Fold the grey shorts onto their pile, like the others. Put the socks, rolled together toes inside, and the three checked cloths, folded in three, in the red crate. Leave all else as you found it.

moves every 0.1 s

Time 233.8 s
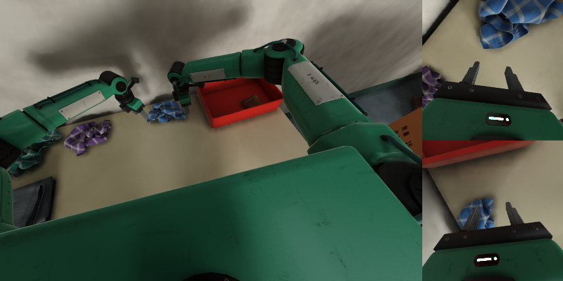C560 R468650384497600508533508406060e553567351 L410650372505600509587500450060e363581287 E486560

hold
hold
hold
R504497498 L500501501500501500500
R507493496 L499505504500502500500
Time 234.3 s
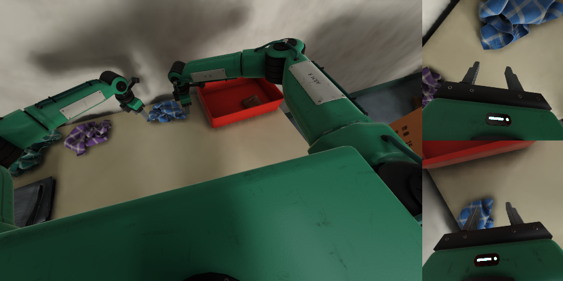C560 R468649384497600508533508406060e554567351 L410650373505600509586500450060e364581287 E486560

R512488494 L498512510499503500500
R516484491 L497517514499504501497
R520481489 L497521515498506502500
R523480486 L496522514498506502497e520508517
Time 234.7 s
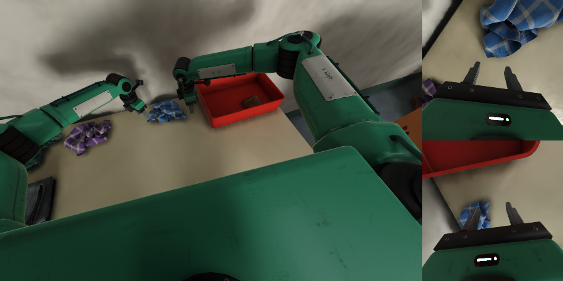C560 R475642380497600508533509406060e562563351 L409659379504600505582500443056e369584292 E486560

R524479485 L497522511499506501500e518508514
R524480483 L499521507500505501500
R524481482 L501521502500503501500
R524483482 L501519501
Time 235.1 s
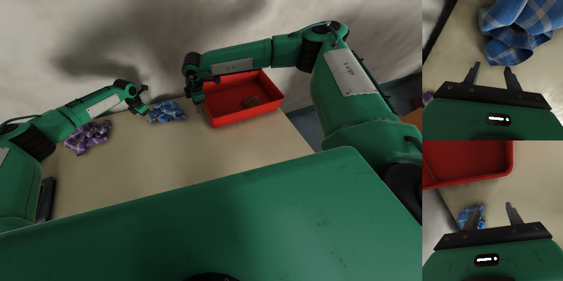C560 R485634373497600508533509406060e573557350 L408668382503600504579500438056e375588295 E486560

R522485483 L501516500
R519488484 L500513500
R513492488 L500509500
R508495492 L501505499
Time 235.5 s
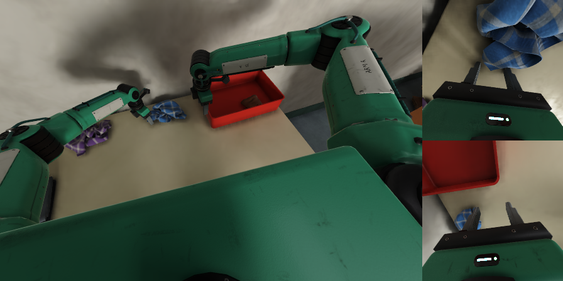C560 R492630367497600508533509406060e582554349 L408674383503600504579500439056e377591296 E486560

hold
L501502499
hold
hold
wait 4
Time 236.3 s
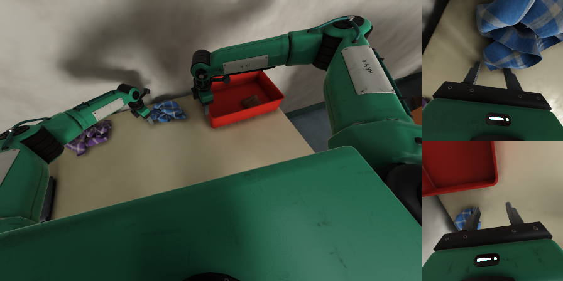C560 R492630367497600508533508406060e583554349 L408674383503600504579501439056e377591296 E486560

hold
L501502499500500499491
hold
hold
R500499499
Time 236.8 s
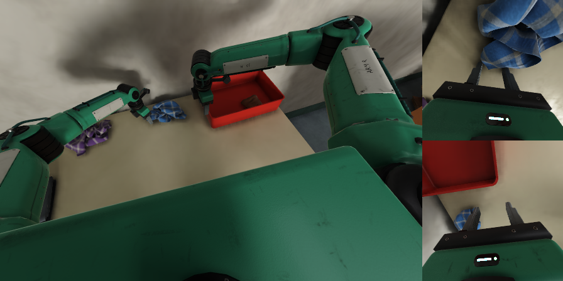C560 R492630367497600508533508406060e583554349 L407674383503600504579501439048e377591296 E486560

L503502498500500500490
hold
hold
hold
L502502499500500499500
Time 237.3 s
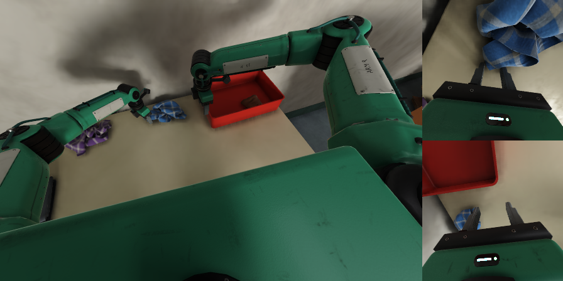C560 R492630367497600508533508406060e583554349 L408674383502600504579501439037e377591296 E486560

L502502499500500499490
hold
hold
hold
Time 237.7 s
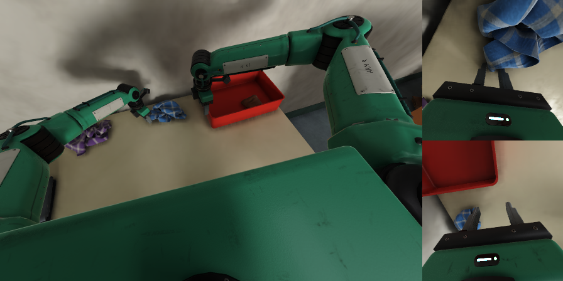C560 R492630367497600508533508406060e583554349 L407674383503600504579501439028e377591296 E486560

L503502498500500499490
hold
hold
hold
L503502498499501500491
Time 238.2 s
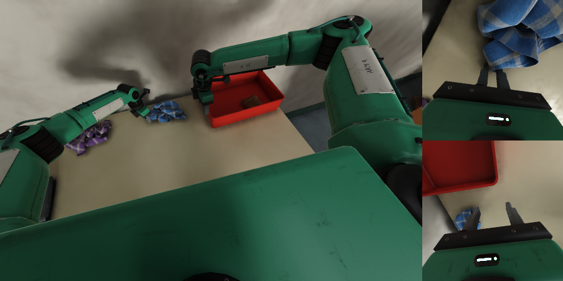C560 R492630367497600508533508406060e583554349 L408674383503600504579501439012e377591296 E486560

hold
L502502498500500499500
hold
L501502499500500499495
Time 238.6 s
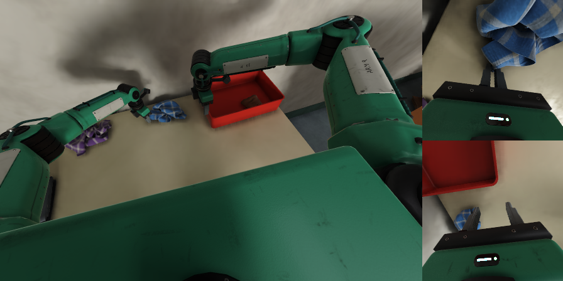C560 R492630367497600508533508406060e583554349 L408674383503600504579500438010e377591296 E486560

L501502499500500500495
L502502498
hold
L502502498500500499500
hold
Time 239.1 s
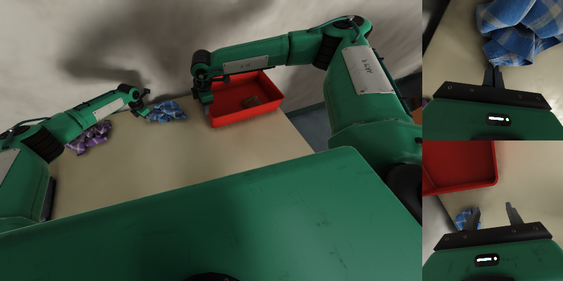C560 R492630367497600508533508406060e583554349 L408674383502600504579501438003e377591296 E486560

hold
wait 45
L502498498
L502493498
L501484498
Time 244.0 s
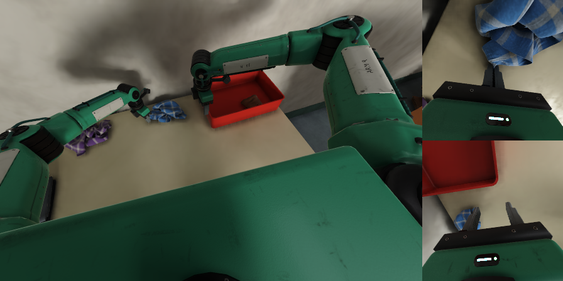C560 R492630367497600508533508406060e583554348 L408673383503600504579500438003e377591296 E486560

L501475498
L500469497e493484501
L501466496
L501465495
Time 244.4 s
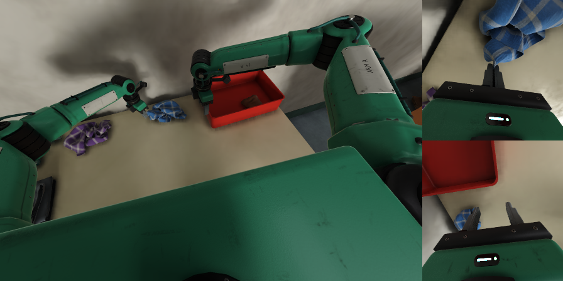C560 R492630367497600508533508406060e583554349 L408661382503600504579500438003e372584295 E486560

L502466495
L502467494500502499500
L502467492500503499500
L503467490501504499500e491486495
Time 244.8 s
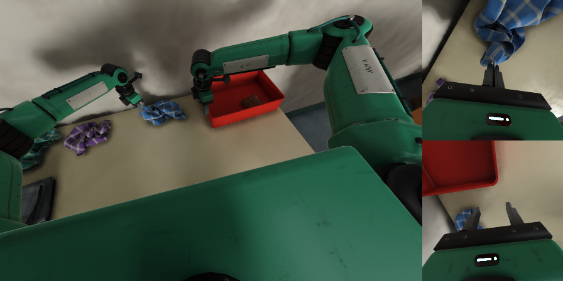C560 R492630367497600508533508406060e583554348 L409646379504600504577500436003e368579293 E486560

L504468488501504500500e491484495
L504469486500504500500
L505468484500505499500
L505468483501505499500
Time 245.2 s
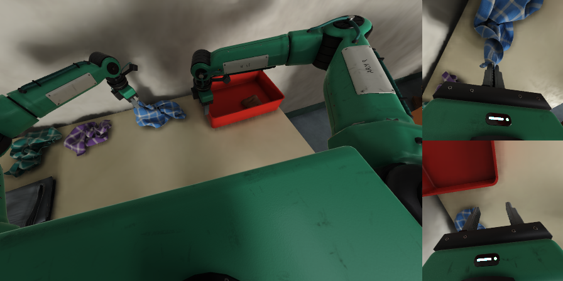C560 R492630367497600508533508406060e583554348 L410633374505600505573500431003e363572289 E486560

L505469481501504499500
L505470481501504499500
L505470480500505499500
L506471480500505499500e492488491
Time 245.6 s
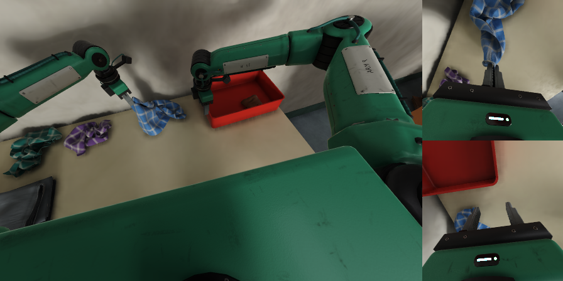C560 R492630367497600508533508406060e583554349 L412622367506600507569501428003e358568284 E486560

L506471481501504499500e492486491
L505472480501503499500
L505473480501503498500
L505473480501502498500
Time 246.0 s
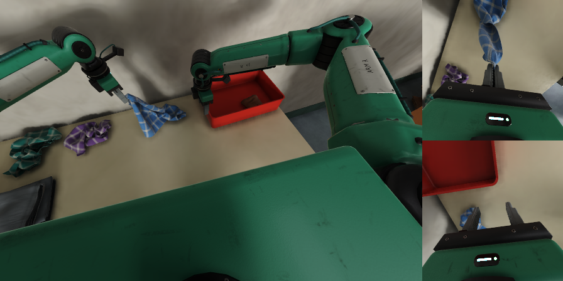C560 R492629367497600508533508406060e583554349 L414608357509599508564500423003e354562279 E486560

L505473479501502498500
L505474478501502497500
L505475477502502497500
L504474477502502498500
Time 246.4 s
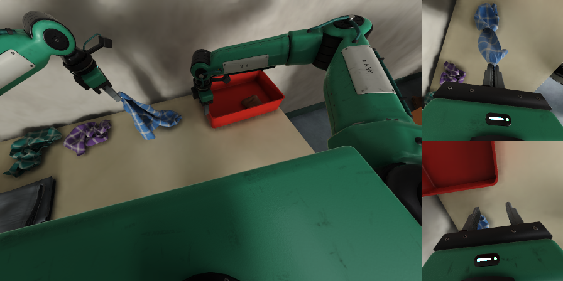C560 R492630367497600508533508406060e583554349 L416598348513599510562500422003e350559273 E486560

L504474476502502498500
L505476475501502497500
L505476474501502497500e493492485
L505476474502502498500e493489484
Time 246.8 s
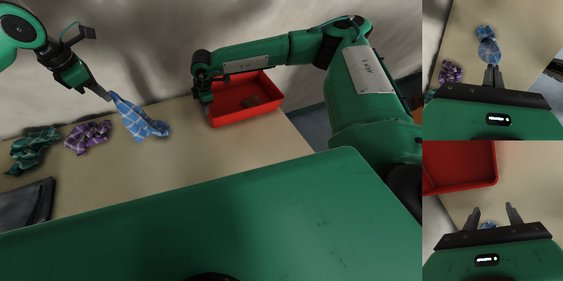C560 R492630367497600508533508406060e583554349 L417587338516598512560500420003e346556266 E486560

L505477474502502498500
L505480475501502498500
L504482479501502498500
L503487485
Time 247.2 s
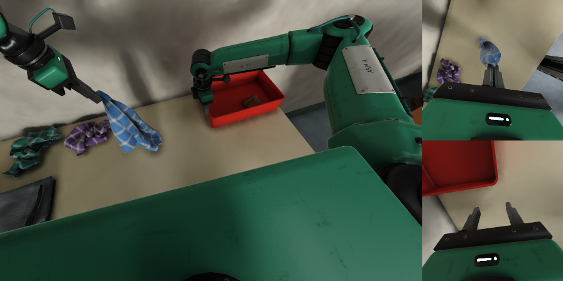C560 R492629367497600508533508406060e583554349 L419579328520597514558500418003e343553259 E486560

L502492490500501499500
L501497495
hold
hold
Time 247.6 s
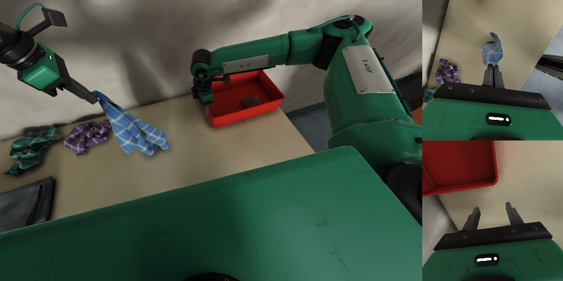C560 R492629367498600508533508406060e583554349 L419577325521597514557500418003e343552258 E486560

hold
hold
hold
L502499499
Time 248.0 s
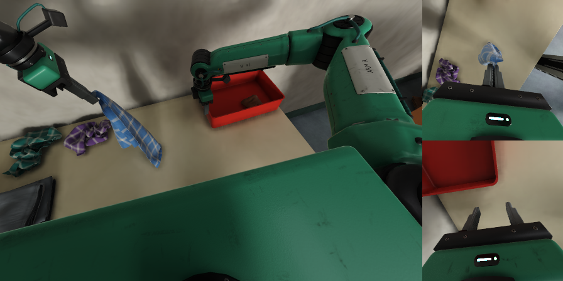C560 R492629367498600508533508406060e583554349 L419577325521597514557500418003e343552258 E486560

hold
hold
hold
hold
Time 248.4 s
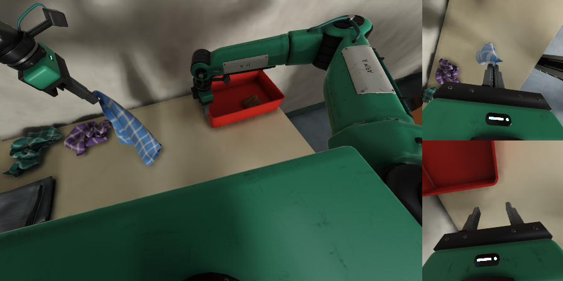C560 R492629367498600508533508406060e583554349 L419577325521597514557500418003e343552258 E486560

hold
hold
hold
hold
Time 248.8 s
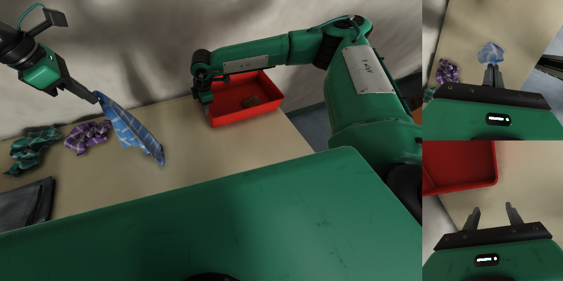C560 R492629367498600508533508406060e583554349 L419577325521597514557500418003e343552258 E486560

hold
hold
hold
hold
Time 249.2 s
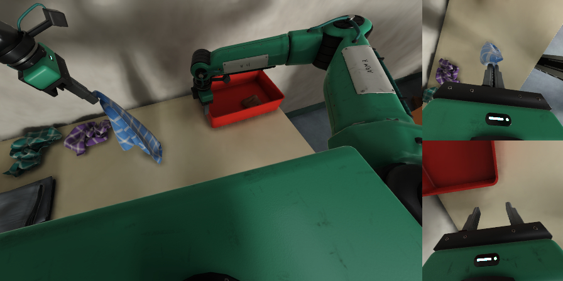C560 R492629367498600508533508406060e583554349 L419577325521597514557500418003e343552258 E486560

hold
hold
hold
hold
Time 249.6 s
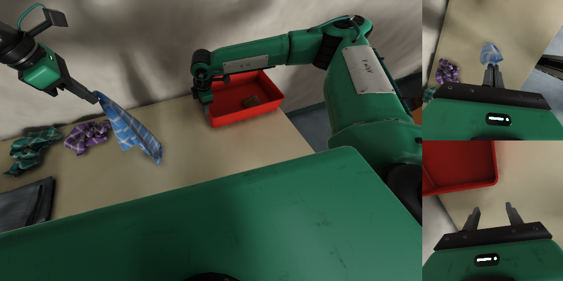C560 R492629367498600508533508406060e583554349 L419577325521597514557500418003e343552258 E486560

hold
hold
hold
hold
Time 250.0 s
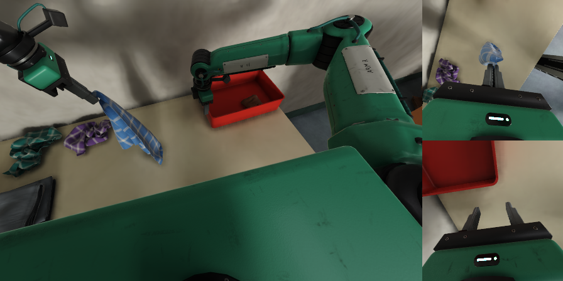C560 R492629367498600508533508406060e583554349 L419577325521597514557500418003e343552258 E486560

hold
hold
hold
hold
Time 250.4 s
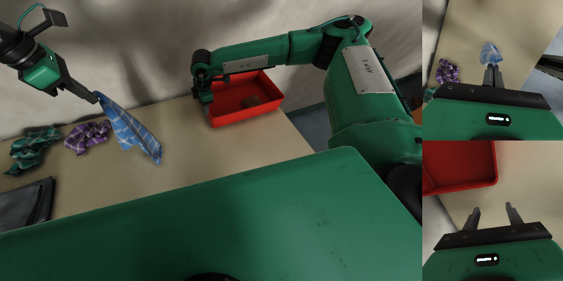C560 R492629367498600508533508406060e583554349 L419577325521597514557500418003e343552258 E486560

hold
hold
hold
hold
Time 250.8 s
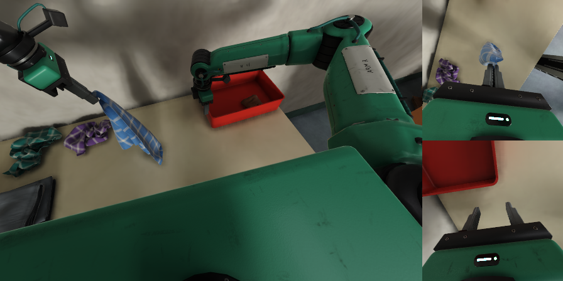C560 R492629367498600508533508406060e583554349 L419577325521597514557500418003e343552258 E486560

hold
hold
R501495499e498495500 L501495498e500496501
R501489499e498488500 L501488498e500489501
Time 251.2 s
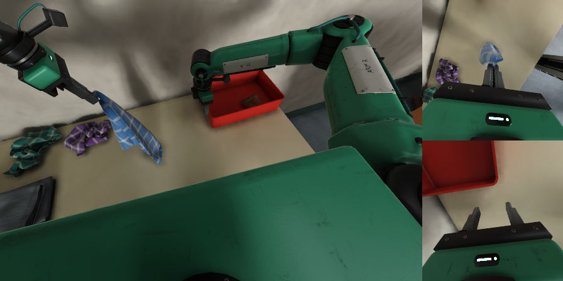C560 R492629367498600508533508406060e583554349 L419577325521597514557500418003e343552258 E486560

R501481499e498482500 L501481499e500482502
R501476499e499479500 L502476499e501479503
R501474499e499480500 L502474499e501480504
R501476499e499480500 L501475499e501480503
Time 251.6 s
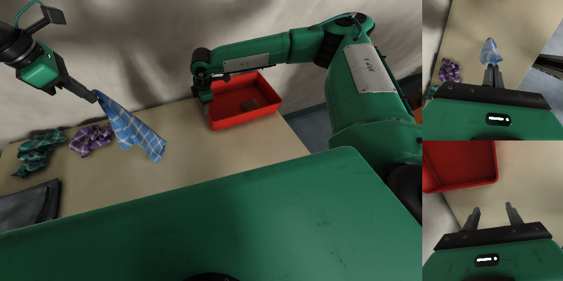C560 R492628367497600508533508406060e583553349 L419576325520597514557500418003e343552258 E486560

R501480500e499481500 L501479500e500480502
R501480499e499481500 L501479499e500480501
R501480499e499482500 L501480499e500482501
R501483499e499485500 L501484499e500485502
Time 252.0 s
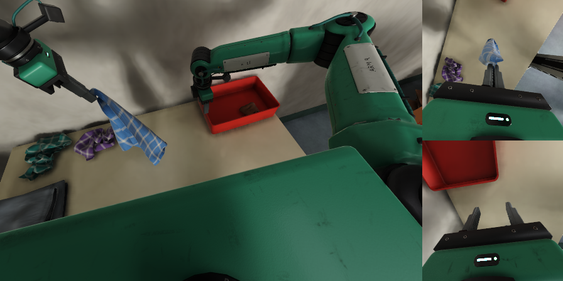C560 R492627367497600508533508406060e583552349 L419575325521597514557500418003e343551258 E486560

R501482499e498484501 L501482499e500483502
R501478499e498480500 L501477499e500478502
R501478499e498479500 L501477499e500478501
R501482499e498482500 L502482498e500482501
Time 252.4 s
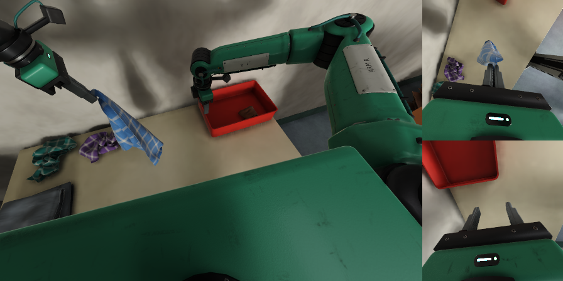C560 R492628367497600508533508406060e583553349 L419576325521597514557500418003e343552258 E486560

R501488499e498488501 L501488498e500487501
Re497496501 L501495499
Re498500500 Le500498501
hold
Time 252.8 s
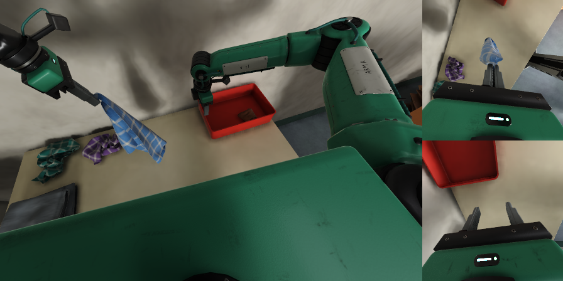C560 R492630367498600508533508406060e583554349 L419578325520597514557500418003e343552257 E486560

R501498499
hold
hold
B498503502
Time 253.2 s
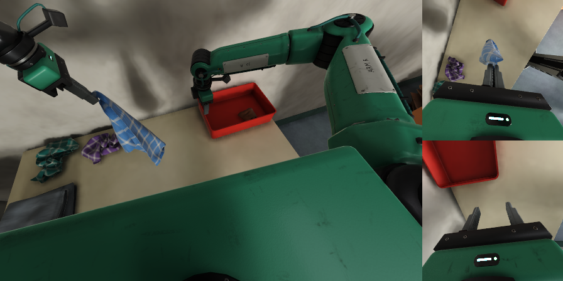C560 R492629367497600508533508406060e583553349 L419577325521597514557500418003e343552257 E486560

B491512506
B482524510
B473535514
B468542518
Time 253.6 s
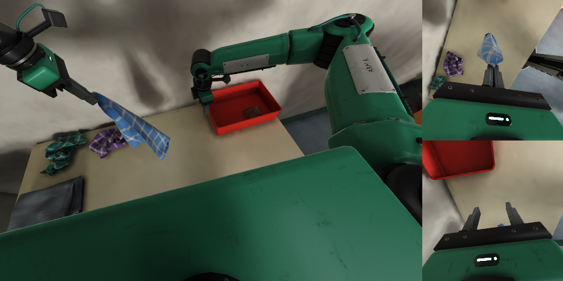C561 R491630366497600507533508406060e578553345 L419577324520597513557500418003e339551251 E486560

B465546520
B465546519
B467543518
B473535515
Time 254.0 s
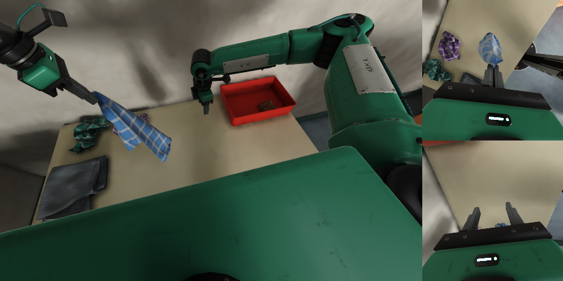C560 R493629367498600508533508406060e584553350 L419577325521597514557500418003e344552258 E486560

B481525511
B490514506
hold
hold
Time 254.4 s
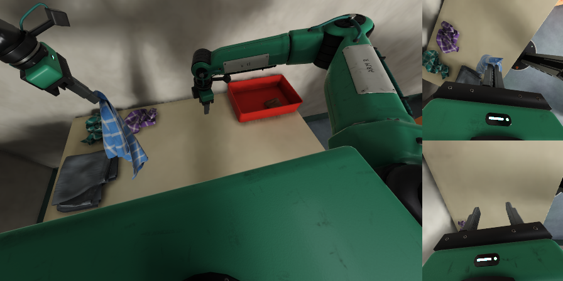C560 R493629368498600508533508406060e584553350 L420577326521597514557500418003e344552260 E486560

hold
hold
hold
hold
